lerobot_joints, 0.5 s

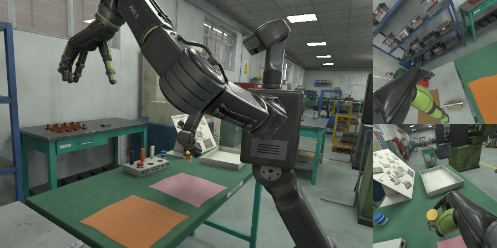R joints 97 29 -132 111 -105 107 55, 407 -312 102, 51 -49 -71, -70 -71 -1, 17, tips 15 25 124, 15 69 125, 6 45 63, -10 43 56, -22 42 51. L joints 123 66 -79 91 88 -98 25, 464 384 477, 0 0 -100, -100 0 0, 96, tips 15 12 123, 21 -106 124, 4 -106 125, -13 -107 122, -28 -104 102. Torso joints 457. Base. Camera 46 900 472, 30 -94 -16, -95 -31 5
{"right_j1.pos": 96.7, "right_j2.pos": 29.2, "right_j3.pos": -131.9, "right_j4.pos": 111.2, "right_j5.pos": -104.7, "right_j6.pos": 106.7, "right_j7.pos": 54.7, "right_grip.pos": 17, "right_thumb_x.pos": 14.8, "right_thumb_y.pos": 25.2, "right_thumb_z.pos": 123.9, "right_index_x.pos": 15.0, "right_index_y.pos": 68.8, "right_index_z.pos": 124.9, "right_middle_x.pos": 6.2, "right_middle_y.pos": 44.9, "right_middle_z.pos": 62.8, "right_ring_x.pos": -10.2, "right_ring_y.pos": 43.0, "right_ring_z.pos": 55.7, "right_little_x.pos": -21.9, "right_little_y.pos": 41.9, "right_little_z.pos": 51.1, "left_j1.pos": 122.9, "left_j2.pos": 65.8, "left_j3.pos": -78.6, "left_j4.pos": 90.5, "left_j5.pos": 88.5, "left_j6.pos": -97.6, "left_j7.pos": 24.6, "left_grip.pos": 100, "left_thumb_x.pos": 15.1, "left_thumb_y.pos": 12.0, "left_thumb_z.pos": 123.1, "left_index_x.pos": 21.1, "left_index_y.pos": -105.7, "left_index_z.pos": 124.2, "left_middle_x.pos": 4.0, "left_middle_y.pos": -106.2, "left_middle_z.pos": 125.3, "left_ring_x.pos": -12.5, "left_ring_y.pos": -106.9, "left_ring_z.pos": 121.5, "left_little_x.pos": -28.1, "left_little_y.pos": -104.4, "left_little_z.pos": 102.2, "t1.pos": 457.0, "forward.pos": 0.0, "left.pos": 0.0, "turn_left.pos": 0.0}

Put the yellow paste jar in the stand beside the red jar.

{"right_j1.pos": 98.4, "right_j2.pos": 22.9, "right_j3.pos": -132.3, "right_j4.pos": 99.6, "right_j5.pos": -116.1, "right_j6.pos": 98.1, "right_j7.pos": 34.4, "right_grip.pos": 2, "right_thumb_x.pos": 16.9, "right_thumb_y.pos": 43.8, "right_thumb_z.pos": 118.8, "right_index_x.pos": 17.7, "right_index_y.pos": 50.1, "right_index_z.pos": 119.1, "right_middle_x.pos": 6.3, "right_middle_y.pos": 44.7, "right_middle_z.pos": 63.0, "right_ring_x.pos": -10.7, "right_ring_y.pos": 42.6, "right_ring_z.pos": 56.2, "right_little_x.pos": -21.3, "right_little_y.pos": 41.5, "right_little_z.pos": 51.3, "left_j1.pos": 123.0, "left_j2.pos": 65.8, "left_j3.pos": -78.6, "left_j4.pos": 90.6, "left_j5.pos": 88.5, "left_j6.pos": -97.7, "left_j7.pos": 24.6, "left_grip.pos": 100, "left_thumb_x.pos": 15.1, "left_thumb_y.pos": 12.0, "left_thumb_z.pos": 123.1, "left_index_x.pos": 21.1, "left_index_y.pos": -105.7, "left_index_z.pos": 124.2, "left_middle_x.pos": 4.0, "left_middle_y.pos": -106.2, "left_middle_z.pos": 125.3, "left_ring_x.pos": -12.5, "left_ring_y.pos": -106.9, "left_ring_z.pos": 121.5, "left_little_x.pos": -28.1, "left_little_y.pos": -104.4, "left_little_z.pos": 102.2, "t1.pos": 457.2, "forward.pos": 0.2, "left.pos": 0.0, "turn_left.pos": 0.0}
